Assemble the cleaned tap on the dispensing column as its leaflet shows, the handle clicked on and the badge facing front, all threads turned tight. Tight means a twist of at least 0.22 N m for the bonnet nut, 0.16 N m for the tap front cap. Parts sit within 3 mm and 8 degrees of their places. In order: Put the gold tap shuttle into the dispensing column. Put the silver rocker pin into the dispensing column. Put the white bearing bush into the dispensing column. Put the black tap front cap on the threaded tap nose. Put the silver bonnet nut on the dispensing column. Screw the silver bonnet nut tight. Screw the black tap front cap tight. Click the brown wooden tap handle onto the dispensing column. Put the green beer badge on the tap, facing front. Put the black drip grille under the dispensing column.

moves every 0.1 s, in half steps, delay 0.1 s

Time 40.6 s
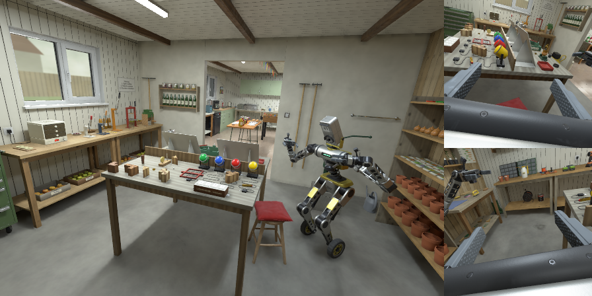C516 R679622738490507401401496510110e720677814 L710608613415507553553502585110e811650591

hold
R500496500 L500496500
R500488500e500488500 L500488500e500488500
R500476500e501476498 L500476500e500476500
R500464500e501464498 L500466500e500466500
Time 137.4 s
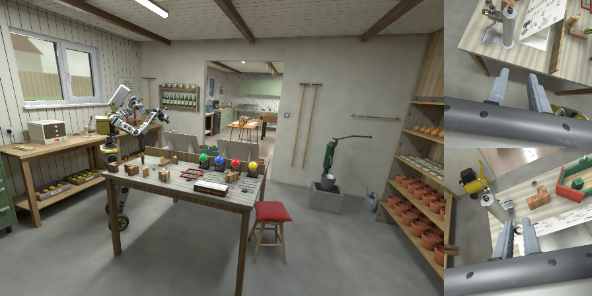C516 R359585790528560575591509459015e315604707 L276574854565574483475500403030e205578908

R408474554492482498500
R404476547492482498500
R402480542490484498500
R399482536488486497500
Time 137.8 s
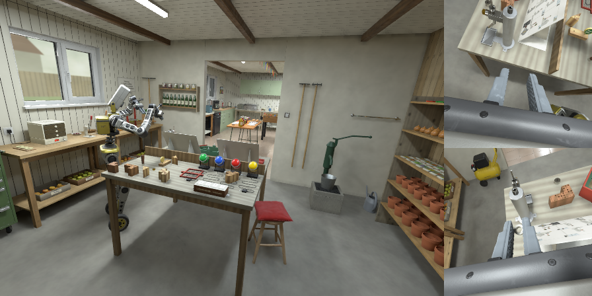C516 R339579801518564575596506472015e321600716 L276574854565574483475500403030e205578908

R396486532487488498500e522476557
R398486529487490498500e519462553
R401488526487490498500e513444546
R417490520489492499500e510448536
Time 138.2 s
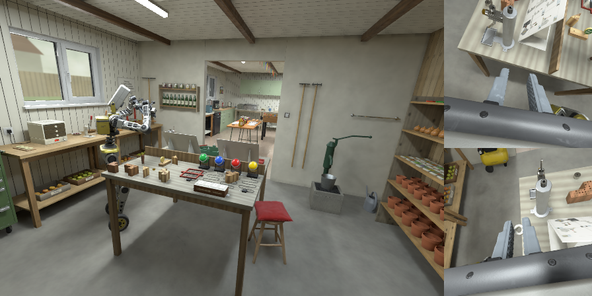C516 R317576809513570570598502480015e325593727 L276574854565574483475500403030e205578908

R438494515493494501500e504452520 Le500502500
R467496509496496500500e502472505
R490498502e500490500
hold
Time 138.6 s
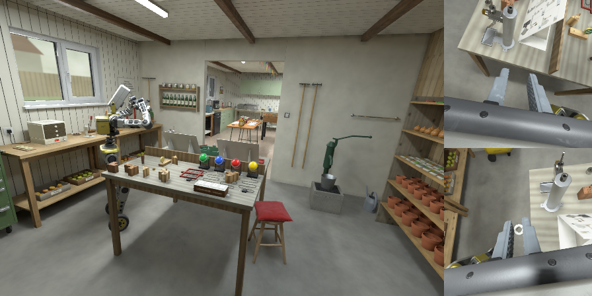C516 R303574812511574566599500484015e326583732 L275574854565574483475500403030e205578908

hold
hold
hold
B498500503
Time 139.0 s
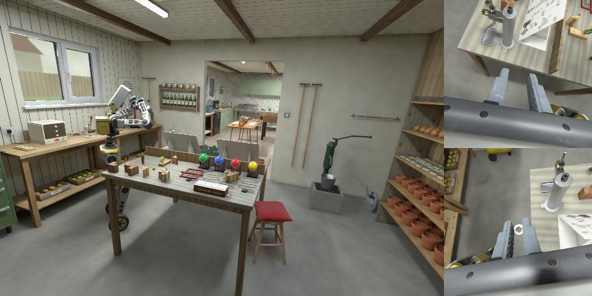C516 R303574812510574566599500485015e326583732 L275574854565574483475500403030e205579908

B494500510
B487500521
B479499533
R496498500 L496498500 B473499543
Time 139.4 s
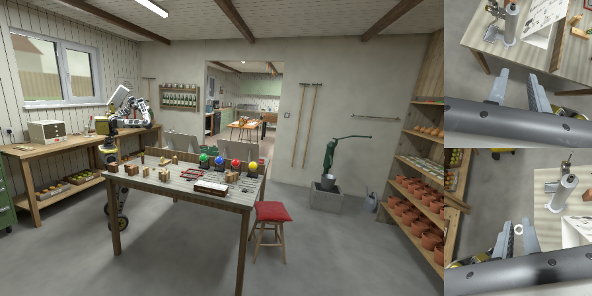C516 R299574814507574566599500489015e325583734 L269574855565574486479500402030e199579906

B467499552
R499500502 L497500501 B463498560
B459497567
B455497572
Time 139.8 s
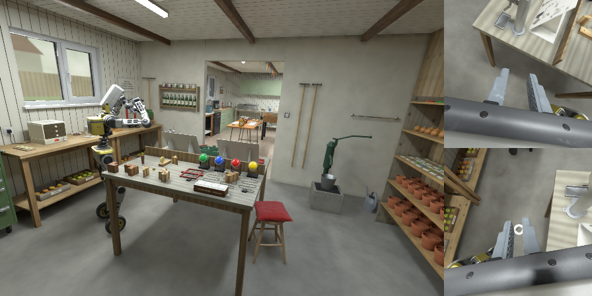C516 R280574819496574567600500506015e320583744 L244574854567574497496500400030e169579894

B453497576
B452497578
B452496578
B453496576
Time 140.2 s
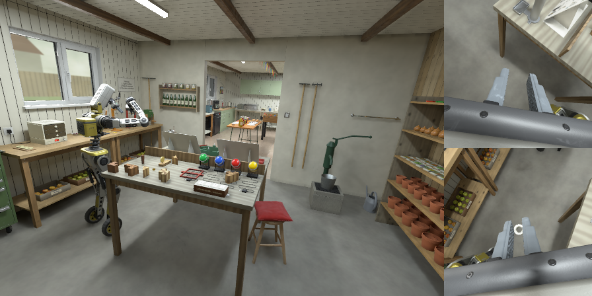C516 R253574821481574564596500529015e310583757 L210574847566574512519500402030e128579868

B455497573
B458497568
B461498562
B466498555
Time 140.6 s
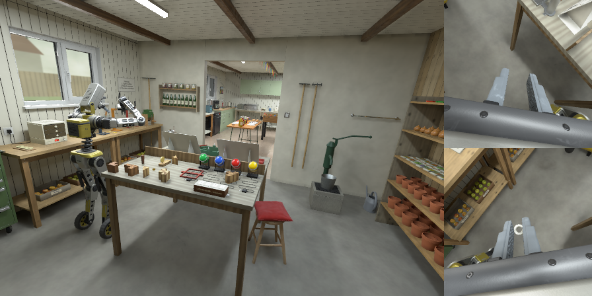C516 R229574816468574558587500549015e298583767 L181574832562574527540500408030e096579835

B472499546
B478499536
B485500525
R502500501 L504500502 B492500513
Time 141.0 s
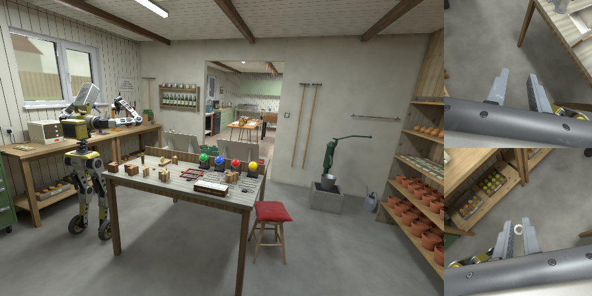C516 R215574811460574554580500560015e289583772 L166574821558574534551500414030e079579810

R504500502 B499500504
R504502502 B506500499
B513500498
B519500499
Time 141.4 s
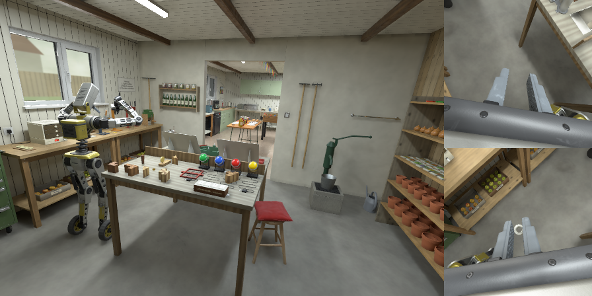C516 R215574812459574553579500561015e288583773 L165574821557574535552500415030e078579807

B526500499
B532500498
B538500497
B544500496
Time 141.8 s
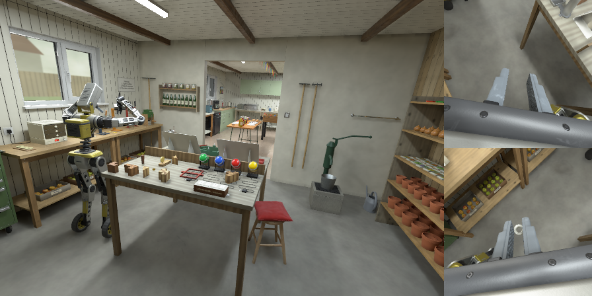C516 R217574824460574554580500560015e290583783 L168574833557574535552500415030e080579818

B550500496
B554500496
B558500496
B562500495
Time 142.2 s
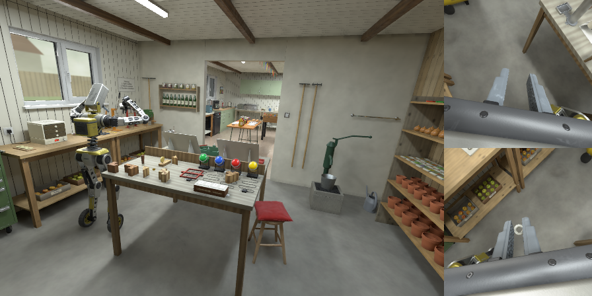C516 R222574846460574554580500559015e295583803 L173574856558574534551500414030e085579840

B565499495
B568499495
B570500495
B571500494
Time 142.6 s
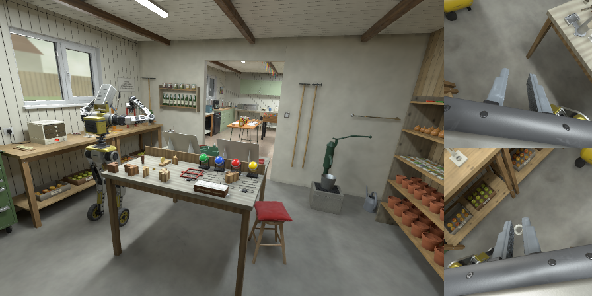C516 R230574873461574555581500558015e301583829 L181574884558574533550500413030e092579869

B572500494
B572499494
B571499495
B569500495
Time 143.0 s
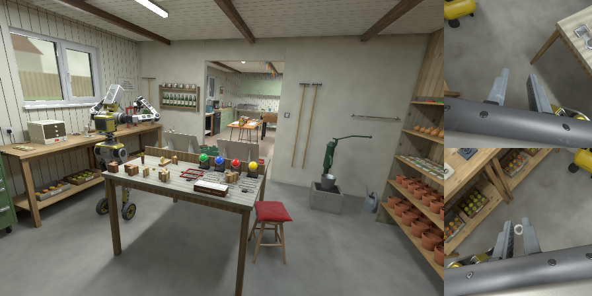C516 R238574904462574555582500557015e309583858 L190574915559574532548500412030e101579902

B568500495
B565500495
B562500495
B558500495
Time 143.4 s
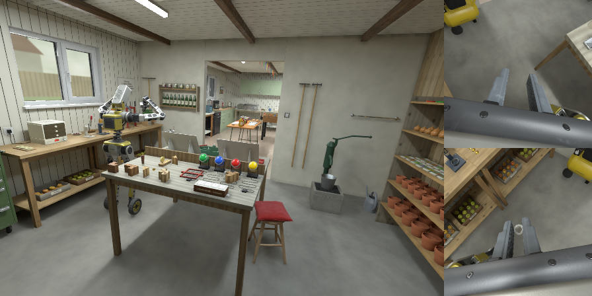C516 R247574932463574556583500556015e317583885 L198574944559574531547500412030e109579932

B553499496
B548500497
B543500497
B538500497
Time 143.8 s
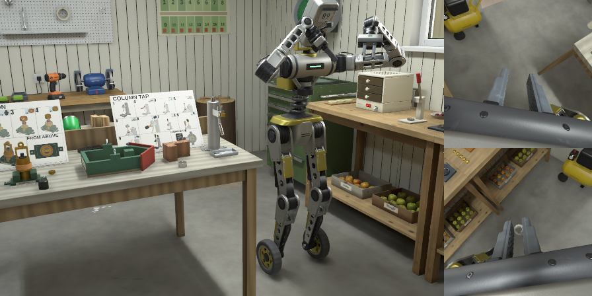C516 R632545760565574484476500403015e550554746 L676545784477574437406500534030e735549852

B532500497
B525500498
R499498503 B518500499
B511500499
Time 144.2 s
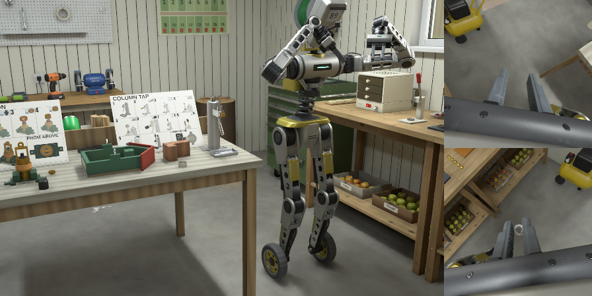C516 R638545748565574484476500403015e556554734 L682545772477574437406500534030e742549838

B505500499
hold
hold
hold
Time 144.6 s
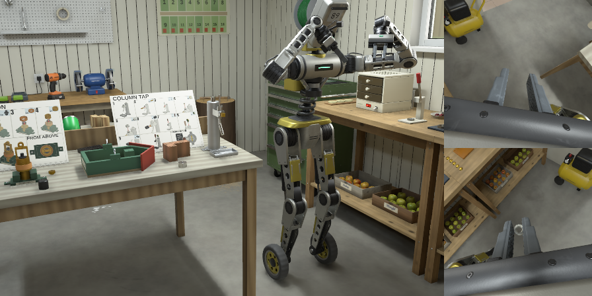C516 R639545747565574483475500403015e557554731 L683545770477574437406500534030e743549835

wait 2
B501500499
B504500497
B508500494
B512500491
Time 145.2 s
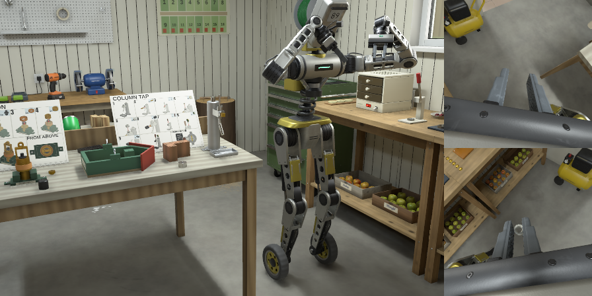C516 R638544746565574483475500403015e557554731 L683545770477574437406500535030e743549834

B516500489
B519500487
B522500484
B525499481
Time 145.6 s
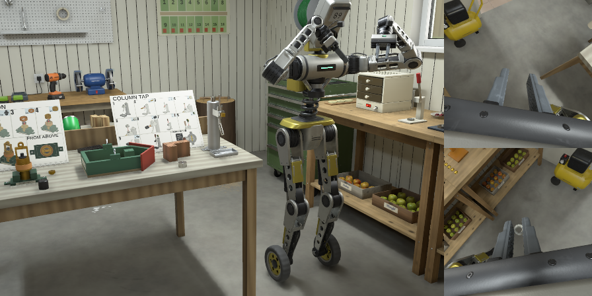C516 R638545740564574481472500404015e556554727 L684545762475574438407500538030e746549824

B528499479
B531499477
B535499474
B538499472
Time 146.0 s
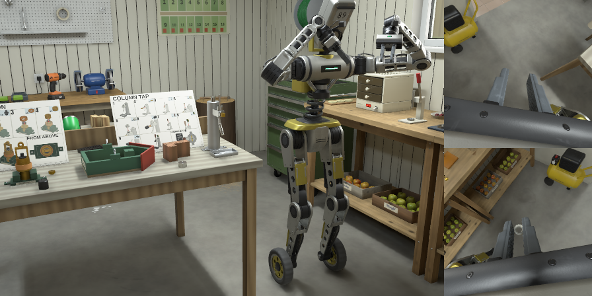C516 R637545728563574477466500406015e554554721 L684545747471574440410500544030e750549805

B541499470
L499500498 B544499468
B547499466
R499500498 B549498464
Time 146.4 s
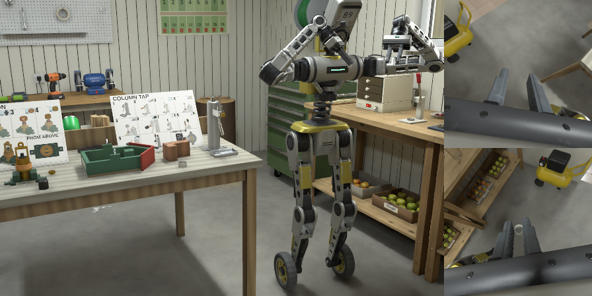C516 R634545710561574471457500409015e551554711 L682545725465574443414500552030e754549777

B551498462
B554498460
B557498458
B559498456
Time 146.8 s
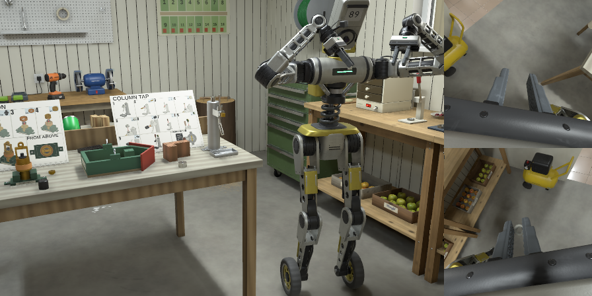C516 R628544689557574465447500415015e546554699 L678545698459574447421500561030e755549741

B561498455
R498500501 L498500501 B563497454
B565497452
B567497451
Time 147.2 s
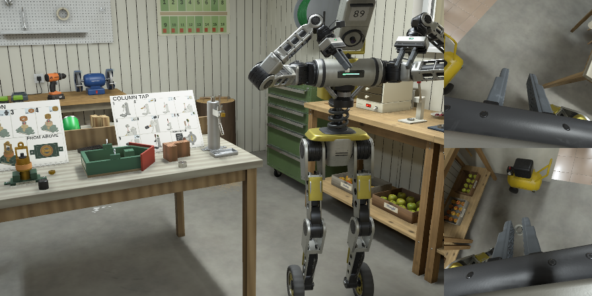C516 R618544664551574457436500423015e538554685 L669545666452574453430500571030e751549699

B568497450
B570496449
B571496447
L497500499 B572497446
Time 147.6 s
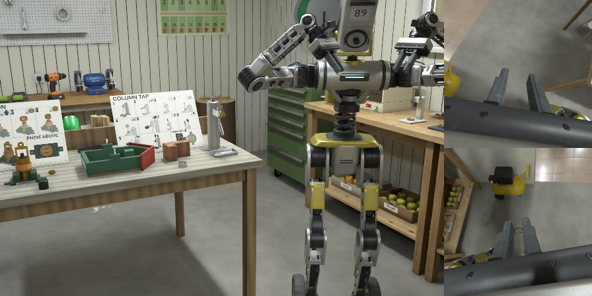C516 R603544638544574450425500434015e527554672 L653545633445574461442500581030e739549652

B573497446
B574496446
B575496445
B575496445
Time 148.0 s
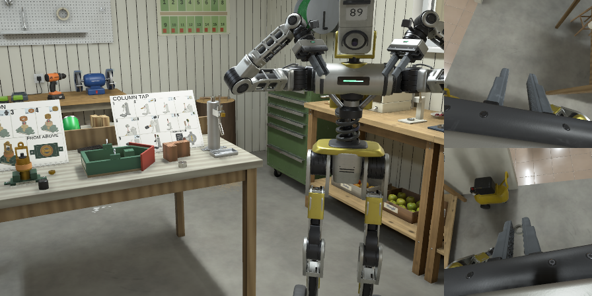C516 R583544614535574443415500447015e513554659 L631545600440574471456500590030e719549605

B575496444
B576496444
B576496444
B575496445
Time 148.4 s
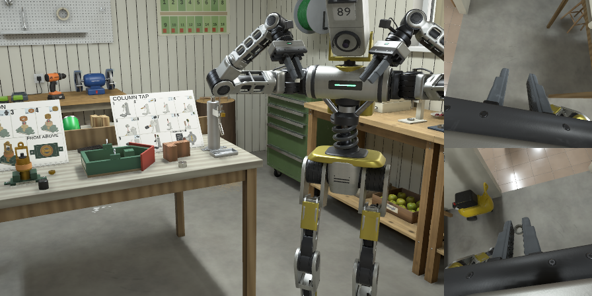C516 R557544593525574438407500462015e496554649 L602545571436574481472500596030e690549561

B575497445
B575497445
B575496445
B574496445
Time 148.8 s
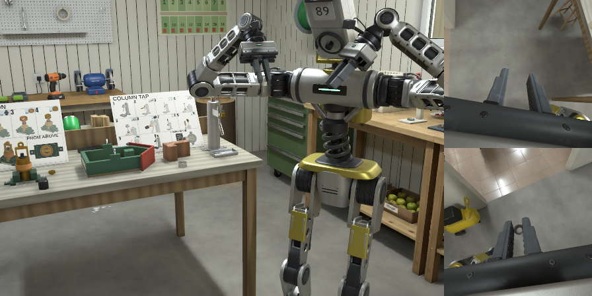C516 R529544576514574435402500478015e479554642 L570545546433574493489500599030e654549522

B572496446
B571497447
B570497448
B569497449
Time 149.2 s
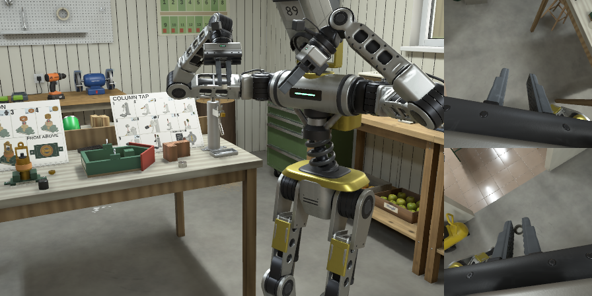C516 R499544564503574433400500495015e460554638 L534545529433574504505500600030e614549490

B568497451
B566497452
B564497453
B562497454
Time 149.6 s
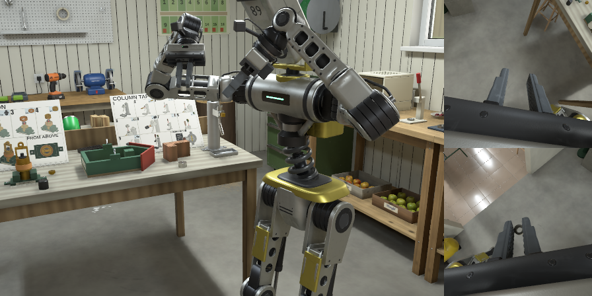C516 R470545558493574433401500510015e443554637 L499545518435574514520500598030e572549468

B560498456
B558498457
B555498459
B553498461
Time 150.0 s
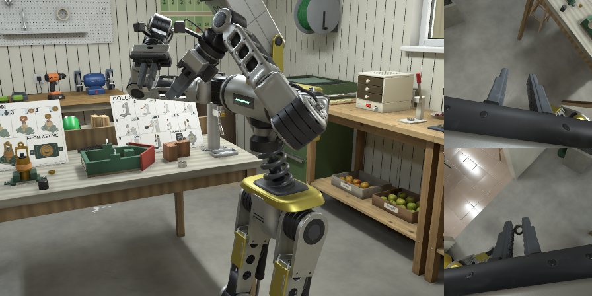C516 R443545556484574435403500524015e427554638 L467545512437574523534500594030e532549453

B550498463
B548498465
B545499467
B542499469
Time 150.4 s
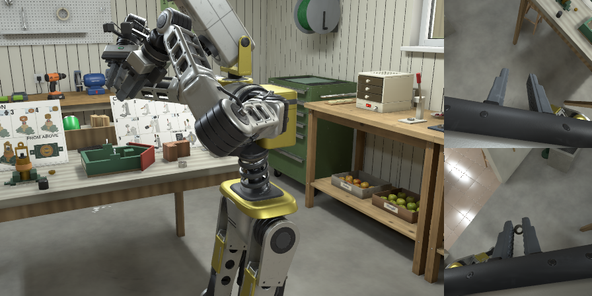C516 R421545558477574437406500535015e415554641 L439545512440574530544500590030e498549445

L502500499 B539499471
B536499473
B533499475
B530500478
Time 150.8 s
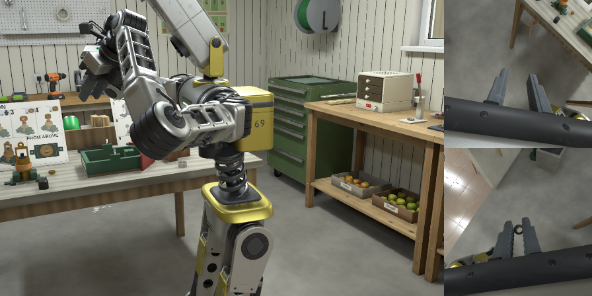C516 R404545561471574440410500543015e405554644 L418545513443574535552500585030e470549441

B527500481
B524500483
R501500497 B520499485
B516500487
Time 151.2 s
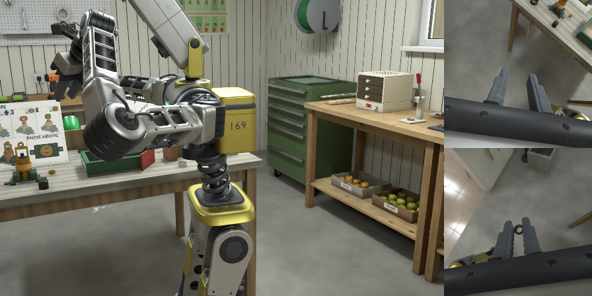C516 R392545564467574442412500548015e398554647 L403545515445574538557500582030e451549440

B513500490
B510500493
B506500496
R501500502 B503500498
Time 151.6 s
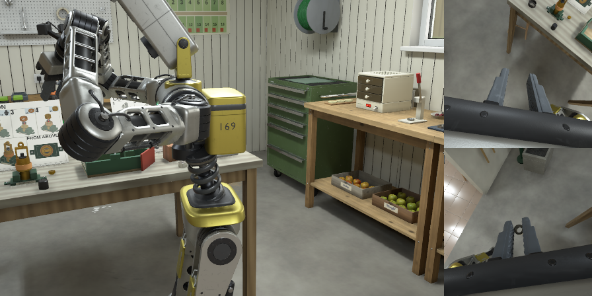C516 R386545565466574443414500551015e395554648 L396545516446574540560500580030e441549440

hold
hold
hold
B500500499
B501500494
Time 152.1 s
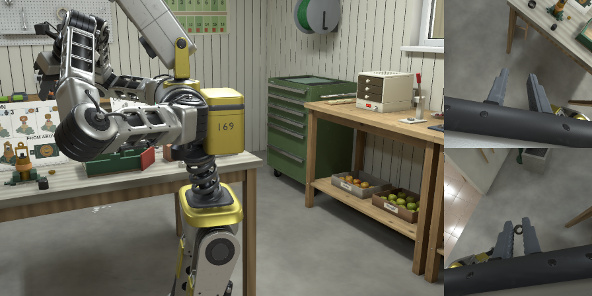C516 R386545566465574443414500551015e395554648 L395545517447574540560500580030e440549440

B502500487
B502500479
B503500472
R501500502 L501500502 B504500464
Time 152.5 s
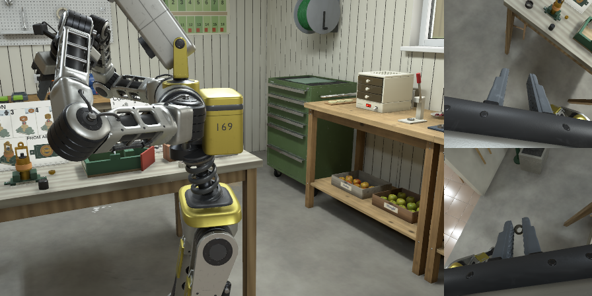C516 R386545569463574444416500555015e398554651 L393545520448574542563500578030e435549442

B505500457
B505500451
B506499445
B506499439
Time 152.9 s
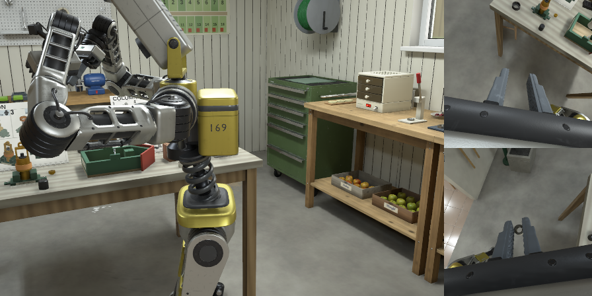C516 R386545581457574449424500565015e408554661 L387545531454574549572500569030e419549448

R501500502 L499500503 B507500434
B507500430
B508499426
B508499423
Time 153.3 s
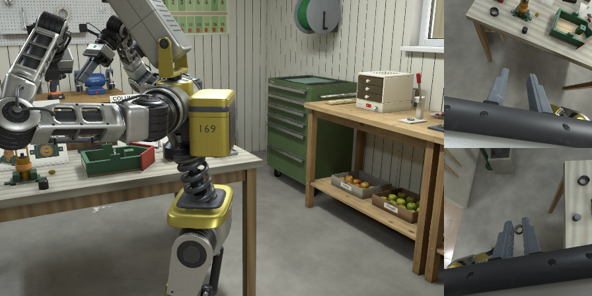C516 R389545600447574459438500579015e427554674 L380545550464574557585500553030e395549463

B509500420
B509500418
R500500500 B509499418
B508499418
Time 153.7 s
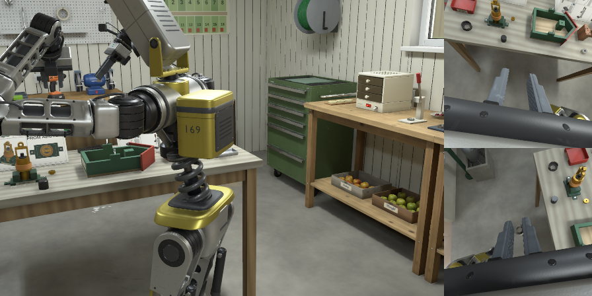C516 R398545621439574473459500591015e452554683 L378545575479574564595500531030e371549487

B508499418
B508499419
B509500421
B508500424
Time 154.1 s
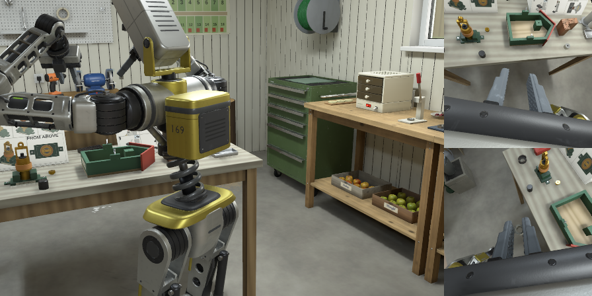C516 R412545640434574489483500599015e481554687 L381545600496574567600500507030e353549517

B508499427
B507499431
B507500436
B506500441
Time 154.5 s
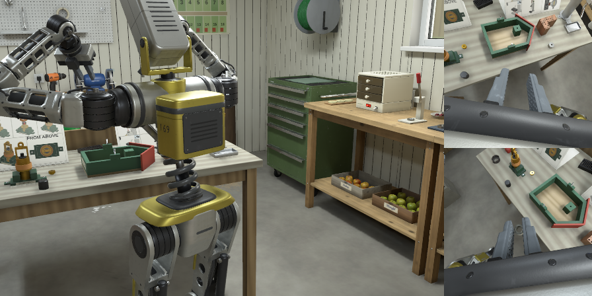C516 R429545653433574504505500600015e506554684 L390545622511574566599500484030e343549547

B506500446
B505500453
R498500501 B504500460
B503500467
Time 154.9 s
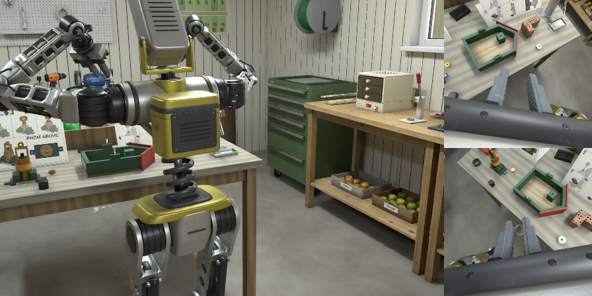C516 R442545660435574515522500598015e524554678 L399545636521574563595500468030e340549570

B503500474
L499500498 B502500481
B501500489
R499500498 L497500499
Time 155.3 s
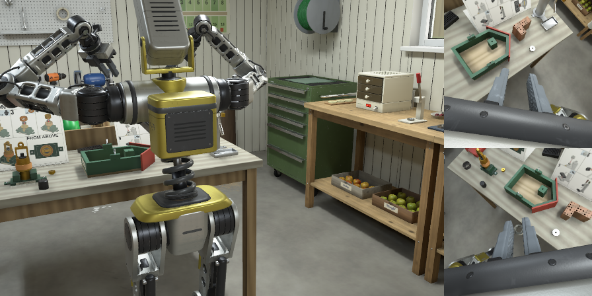C516 R449545663436574520530500595015e532554674 L404545642527574561592500460030e340549581

hold
hold
hold
R516508524500508500500
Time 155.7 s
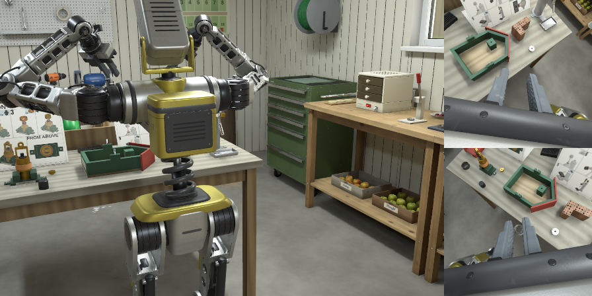C516 R450545663436574521531500595015e532554673 L404545643527574561592500460030e340549582

R531516552500518500500
R545524572500526500500
R552526583499532498500
R555528586497532499500
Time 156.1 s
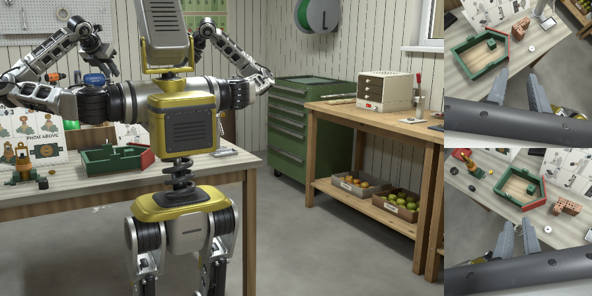C516 R456548673439574528541500591015e540557671 L404545643527574561592500460030e340549582

R555528586499532498500
R555528586499532498500
R555528586499532498500
R555528586500532500500
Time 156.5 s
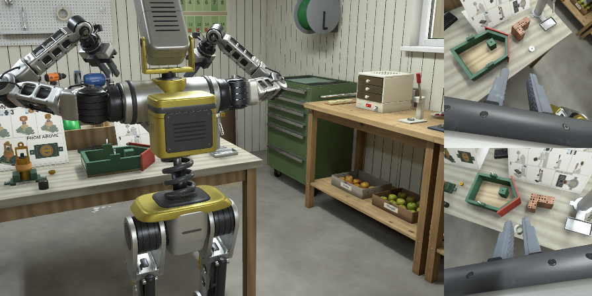C516 R468554692448575540562501578015e550561666 L404545643527574561592500460030e340549582

R555528586500534500500
R557528585500534500500
R557528585499532498500
R557528585499532498500
